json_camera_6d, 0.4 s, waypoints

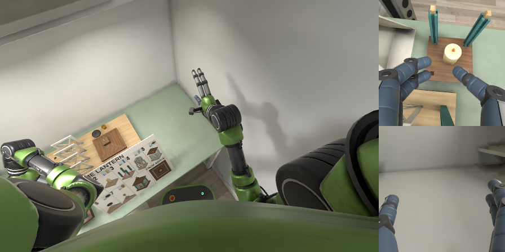R 32 -168 673, -38 -79 47, -3 -50 -87, 126, tips 0 -75 146, 12 74 147, -12 74 147. L -641 307 711, 38 80 47, -81 53 -25, 31, tips 0 24 145, 12 -23 147, -12 -23 147. Base. Head -8 64. Camera 977, 0 -44 -90
{"right": {"position": [0.032, -0.168, 0.673], "rotation": [-0.923, 0.347, -0.169, -0.028, -0.498, -0.867], "gripper": 0.126, "thumb": [0.000, -0.075, 0.146], "index": [0.012, 0.074, 0.147], "middle": [-0.012, 0.074, 0.147]}, "left": {"position": [-0.641, 0.307, 0.711], "rotation": [0.447, 0.291, -0.846, -0.811, 0.530, -0.246], "gripper": 0.031, "thumb": [0.000, 0.024, 0.145], "index": [0.012, -0.023, 0.147], "middle": [-0.012, -0.023, 0.147]}, "base": [0.000, 0.000, 0.000], "head": [-0.138, 1.118]}

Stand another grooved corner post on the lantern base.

{"right": {"position": [0.033, -0.167, 0.672], "rotation": [-0.920, 0.352, -0.173, -0.030, -0.505, -0.863], "gripper": 0.126, "thumb": [0.000, -0.075, 0.146], "index": [0.012, 0.074, 0.147], "middle": [-0.012, 0.074, 0.147]}, "left": {"position": [-0.711, 0.246, 0.734], "rotation": [0.470, 0.369, -0.802, -0.823, 0.511, -0.248], "gripper": 0.031, "thumb": [0.000, 0.024, 0.145], "index": [0.012, -0.023, 0.147], "middle": [-0.012, -0.023, 0.147]}, "base": [0.000, 0.000, 0.000], "head": [-0.139, 1.115]}
